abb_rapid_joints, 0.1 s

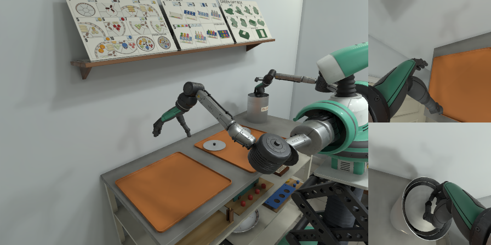R joints 103 50 -89 63 -113 66 -139, 688 -407 182, 2 0 -100, 91 -41 2, 7, tips 18 31 107, 18 60 109, 6 45 62, -10 43 56, -22 42 51. L joints 75 88 -39 90 69 -87 29, 470 575 292, 1 0 -100, -85 -53 -1, 96, tips 15 21 118, 21 -114 119, 4 -115 120, -12 -115 117, -28 -112 97. Torso joints 240. Base. Camera -193 1035 664, 73 -57 -37, -64 -76 -7
T_ROB_R: MoveAbsJ [103.2,49.6,-89.5,62.8,-112.6,65.6,-138.6], vmax, fine, tool0;
T_ROB_R: g_MoveTo 6.9;
T_ROB_R: Set_thumb [18.4,31.1,106.7];
T_ROB_R: Set_index [18.0,60.5,109.0];
T_ROB_R: Set_middle [6.4,45.5,62.4];
T_ROB_R: Set_ring [-9.8,42.9,55.8];
T_ROB_R: Set_little [-22.1,41.6,51.3];
T_ROB_L: MoveAbsJ [75.1,87.6,-38.6,90.2,69.4,-86.9,29.1], vmax, fine, tool0;
T_ROB_L: g_MoveTo 96.0;
T_ROB_L: Set_thumb [14.8,21.2,118.5];
T_ROB_L: Set_index [20.8,-114.1,119.4];
T_ROB_L: Set_middle [3.9,-115.3,119.9];
T_ROB_L: Set_ring [-12.3,-115.1,116.9];
T_ROB_L: Set_little [-27.8,-112.0,96.8];
Set_torso [239.9];
Set_base [0.0,0.0,0.0];

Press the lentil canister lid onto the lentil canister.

T_ROB_R: MoveAbsJ [104.4,49.2,-89.1,62.0,-112.2,67.1,-139.6], vmax, fine, tool0;
T_ROB_R: g_MoveTo 15.3;
T_ROB_R: Set_thumb [18.4,23.1,107.7];
T_ROB_R: Set_index [17.0,70.5,108.0];
T_ROB_R: Set_middle [6.4,44.5,66.4];
T_ROB_R: Set_ring [-9.8,41.9,59.8];
T_ROB_R: Set_little [-21.1,39.6,53.3];
T_ROB_L: MoveAbsJ [75.1,87.7,-38.6,90.2,69.5,-86.8,29.1], vmax, fine, tool0;
T_ROB_L: g_MoveTo 95.8;
T_ROB_L: Set_thumb [14.9,21.2,118.4];
T_ROB_L: Set_index [20.8,-114.0,119.4];
T_ROB_L: Set_middle [3.9,-115.3,120.4];
T_ROB_L: Set_little [-27.8,-112.7,96.4];
